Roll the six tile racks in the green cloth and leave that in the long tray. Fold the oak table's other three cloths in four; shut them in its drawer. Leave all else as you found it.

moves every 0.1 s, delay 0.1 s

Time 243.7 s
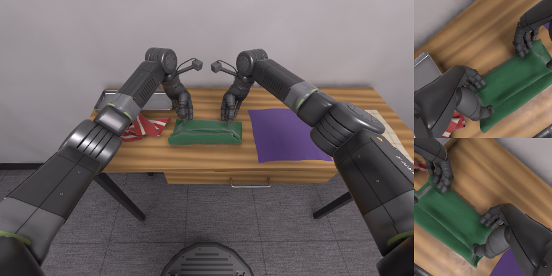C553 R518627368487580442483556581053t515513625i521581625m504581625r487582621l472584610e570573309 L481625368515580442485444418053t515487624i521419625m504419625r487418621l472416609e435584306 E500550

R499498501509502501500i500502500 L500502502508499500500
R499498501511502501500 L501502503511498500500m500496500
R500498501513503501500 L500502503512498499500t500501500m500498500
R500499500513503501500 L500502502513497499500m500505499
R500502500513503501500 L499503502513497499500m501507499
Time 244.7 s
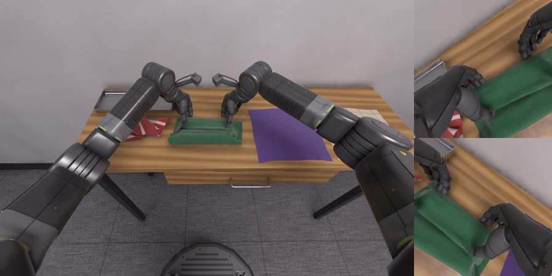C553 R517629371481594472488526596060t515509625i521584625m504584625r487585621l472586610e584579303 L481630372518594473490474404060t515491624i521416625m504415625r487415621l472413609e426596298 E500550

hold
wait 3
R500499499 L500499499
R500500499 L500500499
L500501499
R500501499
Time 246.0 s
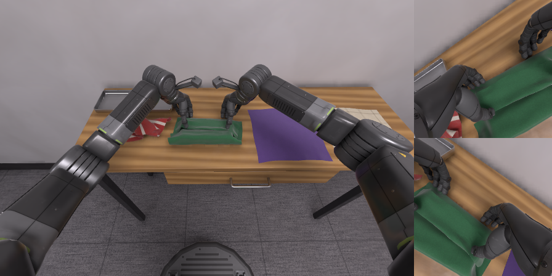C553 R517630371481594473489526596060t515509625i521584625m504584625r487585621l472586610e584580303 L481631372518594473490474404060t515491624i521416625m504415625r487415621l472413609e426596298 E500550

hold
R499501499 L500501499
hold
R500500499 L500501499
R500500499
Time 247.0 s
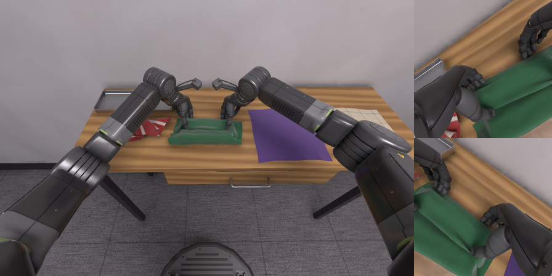C553 R517632371481594473489526596060t515509625i521584625m504584625r487585621l472586610e584580303 L481633372518594473490474404060t515491624i521416625m504415625r487415621l472413609e426597297 E500550

hold
L500500499
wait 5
Rt500500499
hold
R500499501
R500499503
R500499505t500500501
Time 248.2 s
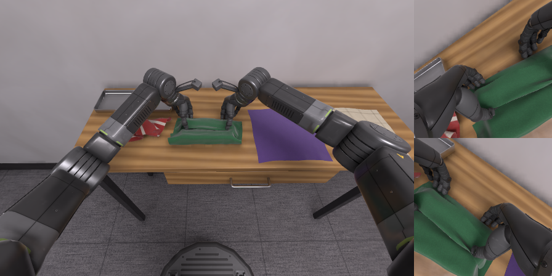C553 R517633371481594472489526596060t515509624i521584625m504584625r487585621l472586610e583581303 L481633372518594473490474404060t515491624i521416625m504415625r487415621l472413609e426597297 E500550

R500498506
R500498506
R500498505
R499499505
R500499506
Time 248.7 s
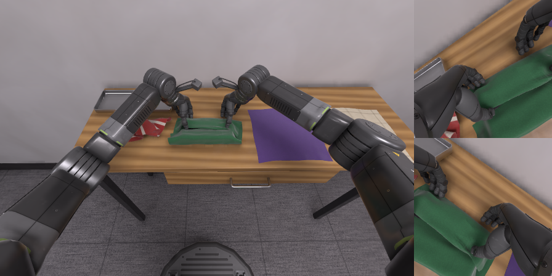C553 R517632374481594472489526596060t515509625i521584625m504584625r487585621l472586610e581580304 L481633372518594473490474404060t515491624i521416625m504415625r487415621l472413609e426597297 E500550

R499499506
R500499506
R500499505t500501499
R501499505
R500499504
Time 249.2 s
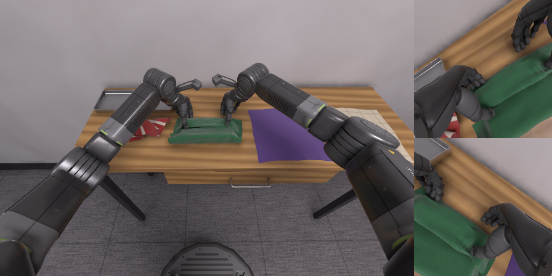C553 R517632377481594472489526596061t515509624i521584625m504584625r487585621l472586610e578580305 L481633372518594473490474404060t515491624i521416625m504415625r487415621l472413609e426597297 E500550

hold
hold
hold
Rt500502501
Rt500504501i500498500m500498500r500498500l500499500 Lt500497500i500502500m500502500r500502500l500503500
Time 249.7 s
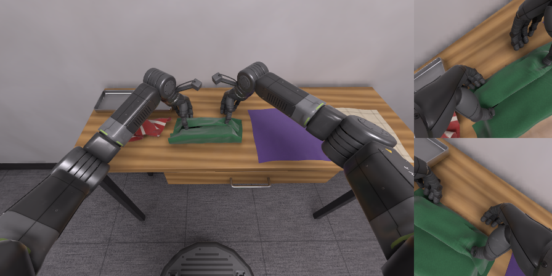C553 R517632378481594472489526596061t515509624i521584625m504584625r487585621l472586610e578579305 L481633372518594473490474404060t515491624i521416625m504415625r487415621l472413609e426597297 E500550

R500498498499499500500i500499500m500499500r500494500l500494500 L500499500499500500500t500495500i500505500m500505500r500505500l500505500
R499496498498499500500t500511499i500495500m500497500 L500498501497500500500t500499500i500501500m501500500r500506500l500505500
R499493498496499500500t500503500i500497500m500496500r500497500l500499500 L500497502496500500500t500489500i500505500m500503500r500506500l500505500
R500493498495499500500t500508499i500494500r500496500l500497500 L500496502495501500500t501478497i500511499m500506499r500504500
R500493498494499500500t500499500i500499500m499500500r500500501l500500499 L500497503494501500500t502471494i500516498m500509499r500503500l500503500
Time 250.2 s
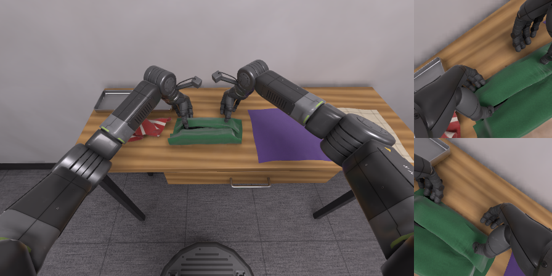C553 R517631378482593468488530595047t515517624i521579625m504580625r487579621l472581610e576578306 L481633373518593468490470405041t515478624i521424625m504420625r487423621l472421609e428595299 E500550

R499493498494499499500t500497500m500499500r500501500l500501500 L500497503494501500500t502480495i500512498m500509499r500506500l500506500
R499493497493498499500 L500496503494501500500t500496499m500507499r500508500l500508500
R500494497493498499500m500499500l500501500 L499497502493501500500t499505502i500501500m500505500r500509500l500508500
R500494497493498500500 L500497502492502500500t499508503i500499501r500507500l500506500
R500494497492498500500 L501497501492502500500t499507503m500501501l500504500
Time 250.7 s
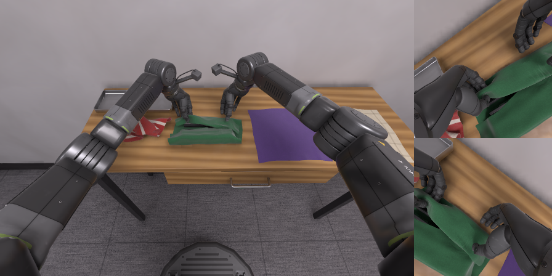C553 R517628377484589457486541590049t515515624i521579625m504579625r487580621l472582609e571575308 L481632374518588457488459410018t516465622i521435624m504431624r487433621l472431609e433590303 E500550

R500495496491498499500 L500497501492502501500t499513503i500493502m500497501r500494500l500494500
R499496496491498499500 L500497501492502501500t499517502i500488501m500491501r500487500l500488500
R499496497493499500500 L499498501493501501500t500515501i500488501m500490501r500487500l501489500
R500497498497499500500 Li500493500m500493500l500493500
hold
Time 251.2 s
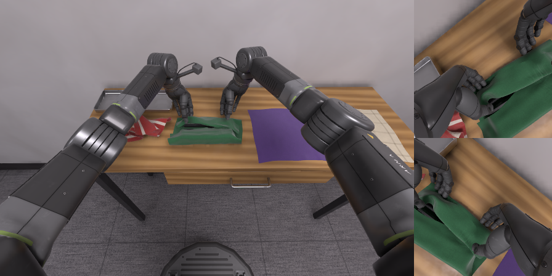C553 R517627375485583446484552584050t515515624i521579625m504579625r487580621l472582609e564572310 L480631374516583446486448416048t515485625i521421626m504421626r487421621l473420609e440582307 E500550

hold
hold
R500499498
R500499497
R500498495 L500499498
R500498493
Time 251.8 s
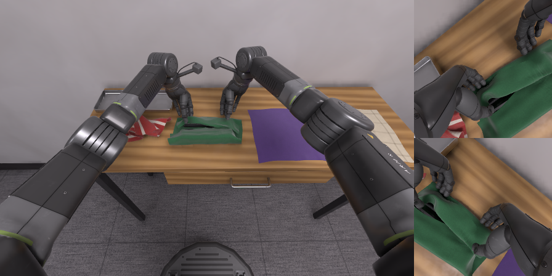C553 R517627375485583447483551584050t515515624i521579625m504579625r487580621l472582609e565572310 L480631374516583446486448416050t515486625i521421626m504420625r487420621l472419609e440582307 E500550

R499498493 L500499497
R499499494
L500499497
R500500498
R500501498 L500499497
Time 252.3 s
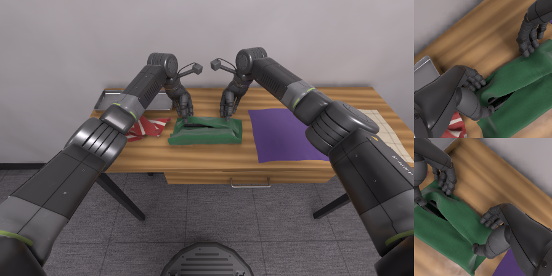C553 R517627373486583447483551584050t515515624i521579625m504579625r487580621l472582609e568573309 L480631374515583446486448416050t515486625i521421626m504420625r487420621l472419609e439583307 E500550

R500503498 L500499497
R500504499 L500499497
R500505499 L500498497
R499505499
R500505499 L499498497
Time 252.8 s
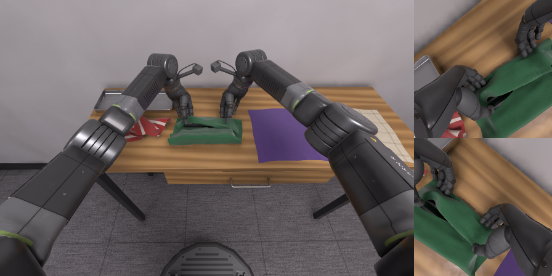C553 R517629373485583447483551584050t515515624i521579625m504579625r487580621l472582609e567575309 L481631373515583446486448416050t515486625i521421626m504420625r487420621l472419609e438584306 E500550

R500504499
hold
R500500498
hold
hold
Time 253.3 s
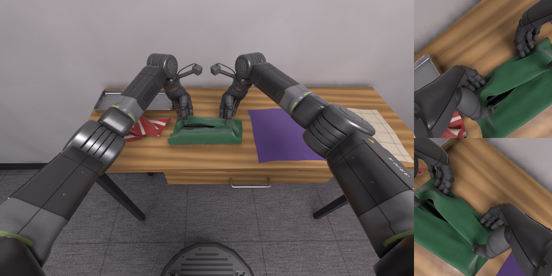C553 R517630373486583446483551584050t515515624i521579625m504579625r487580621l472582609e567575309 L480631373516583446486448416050t515486625i521421626m504420625r487420621l472419609e438584306 E500550

R500499499
hold
R500500497
R500500495 L500498498
R500500493 L500497498
R500499493 L500496498
R500498494 L500496499
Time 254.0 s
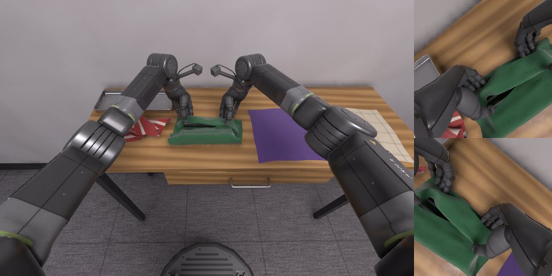C553 R517631371486583447483551584050t515515624i521579625m504579625r487580621l472582609e569576308 L480631372515583446486448416050t515486625i521421626m504420625r487420621l472419609e438585306 E500550

R500497496 L500495499
R500495497 L500495499
R500494497 L500495498
R500493498 L500496498
L500496498
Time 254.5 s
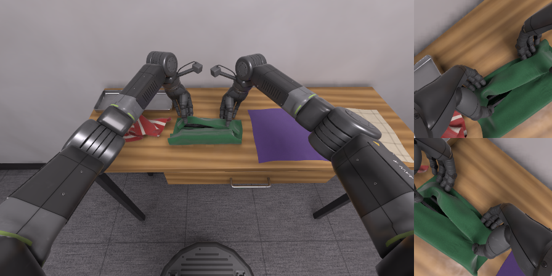C553 R517630370486583447483551584050t515515624i521579625m504579625r487580621l472582609e570576308 L480629372516583446486448416050t515486625i521421626m504420625r487420621l472419609e437584306 E500550

hold
R499498499
hold
hold
hold
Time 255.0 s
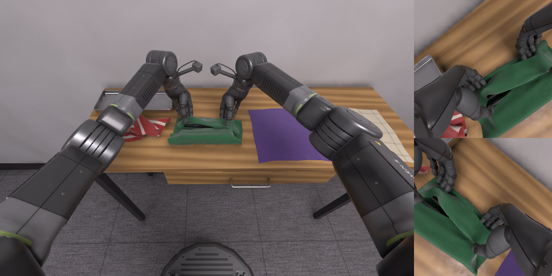C553 R517629370485583447483551584050t515515624i521579625m504579625r487580621l472582609e570576308 L480628372516583446486448416050t515486625i521421626m504420625r487420621l472419609e437584306 E500550

L500499499
R500498498 L500499500
R500496498 L500500501
R501495497 L500500502
R500494497 L500501503
R500494496 L500502503
R500495496 L500503503
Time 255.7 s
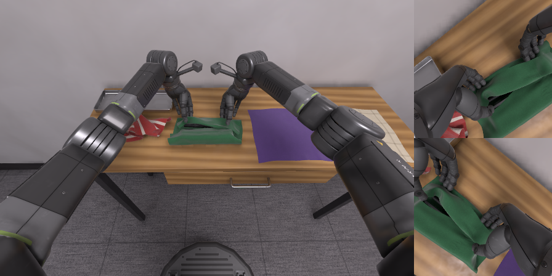C553 R517627369485583447483551584050t515515624i521579625m504579625r487580621l472582609e571576308 L480629374516583446486448416050t515486625i521421626m504420625r487420621l472419609e439583307 E500550

R500496496 L499503502
L499503501
R500498498
L500500499
hold
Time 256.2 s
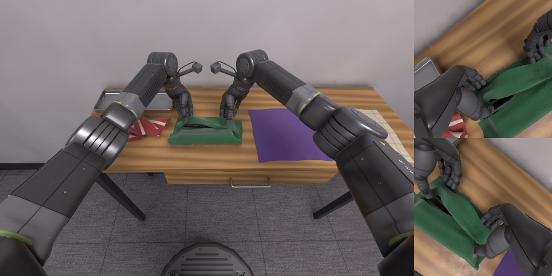C553 R517626368485583447483551584050t515515624i521579625m504579625r487580621l472582609e572576308 L480631375515583446486448416050t515486625i521421626m504420625r487420621l472419609e440582307 E500550

hold
hold
hold
hold
L499498498
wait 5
R500499499t500503500i500497500m500497500r500497500l500497500
R500500500t500505500i500495500m500495500r500495500l500495500
R499501501t500505500i500495500m500495500r500495500l500495500
